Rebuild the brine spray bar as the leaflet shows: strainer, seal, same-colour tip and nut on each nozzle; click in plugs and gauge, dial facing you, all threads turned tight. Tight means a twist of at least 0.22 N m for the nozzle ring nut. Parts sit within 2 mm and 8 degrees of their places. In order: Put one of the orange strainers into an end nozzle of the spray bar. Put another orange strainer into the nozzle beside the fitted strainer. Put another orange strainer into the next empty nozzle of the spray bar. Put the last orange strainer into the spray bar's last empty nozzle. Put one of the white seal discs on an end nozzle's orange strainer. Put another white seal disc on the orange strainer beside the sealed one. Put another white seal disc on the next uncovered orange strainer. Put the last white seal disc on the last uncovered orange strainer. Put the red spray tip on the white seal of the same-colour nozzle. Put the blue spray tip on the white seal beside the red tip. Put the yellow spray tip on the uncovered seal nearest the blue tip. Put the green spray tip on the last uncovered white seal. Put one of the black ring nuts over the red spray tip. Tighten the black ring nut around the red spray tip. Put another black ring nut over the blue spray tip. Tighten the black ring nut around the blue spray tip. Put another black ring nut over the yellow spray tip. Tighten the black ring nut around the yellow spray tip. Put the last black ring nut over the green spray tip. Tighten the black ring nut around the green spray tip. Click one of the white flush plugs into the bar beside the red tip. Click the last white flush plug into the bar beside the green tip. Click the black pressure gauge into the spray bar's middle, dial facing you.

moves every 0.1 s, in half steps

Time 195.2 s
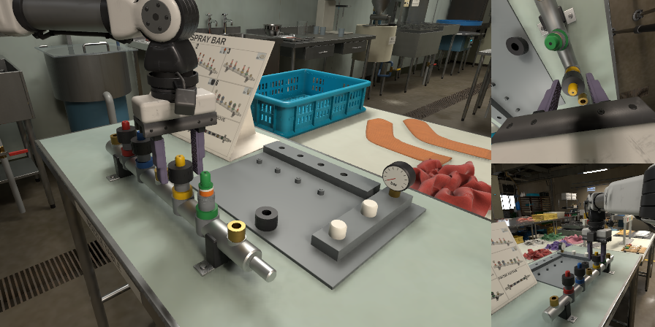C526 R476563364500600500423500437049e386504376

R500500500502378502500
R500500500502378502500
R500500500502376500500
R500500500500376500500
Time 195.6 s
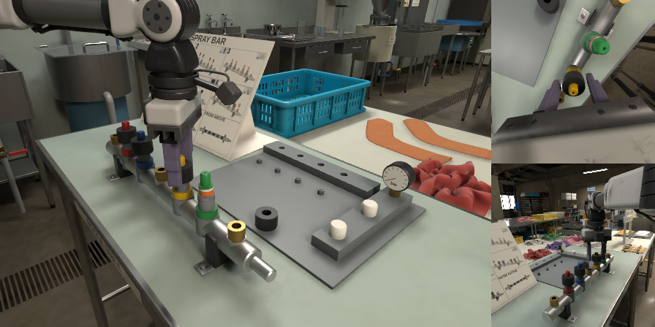C526 R476563364500600500486500401049e386500376

R498500500500376500500
R500500500502378500500
R500500500502378500500
R500500500502378500500e500488496
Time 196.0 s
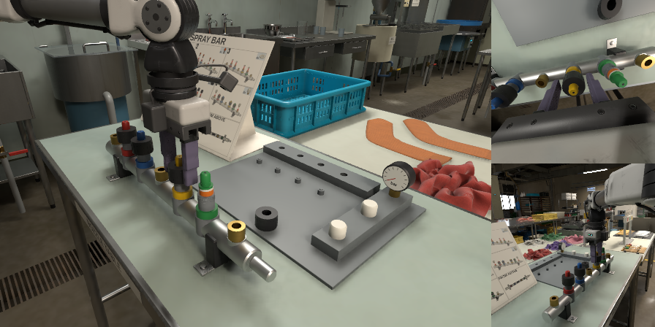C526 R476563364500600500573500432049e386497375

R500500500502376500500
R500498500500376500500
R500498500500376500500
R500500500500376500500e502482496
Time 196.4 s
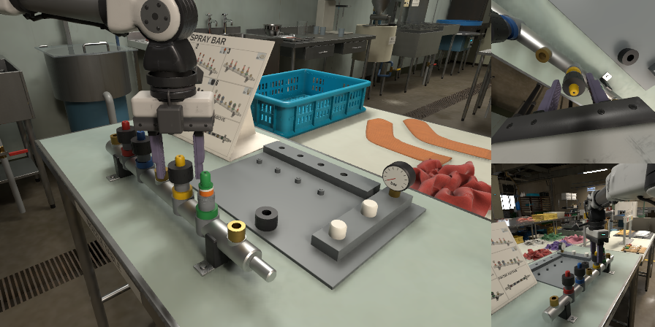C526 R476563364500600500599500512049e386493374

R500500500502402502500
R500500500500448502500
hold
hold
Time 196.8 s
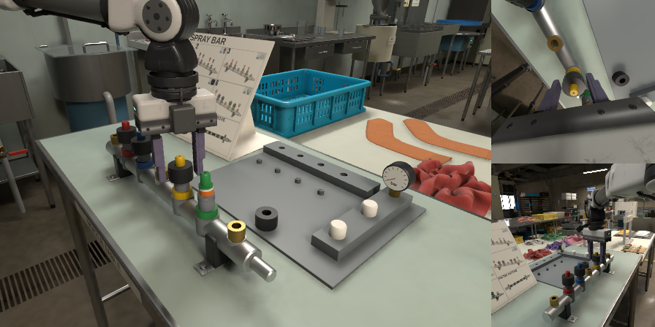C526 R476563364500600500590501544049e387491374

R500500502500502500475
hold
hold
hold
